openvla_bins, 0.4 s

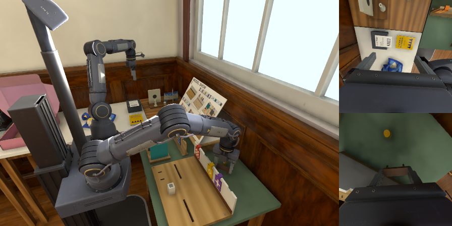R 265 270 859, 3 87 49, 84 25 -49, 64. L -273 -281 1324, 3 87 49, 31 46 -83, 110. Base. Camera 719, -3 -87 -49

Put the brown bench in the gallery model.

104 73 98 127 140 135 139 128 128 128 128 128 128 255 128 128 128
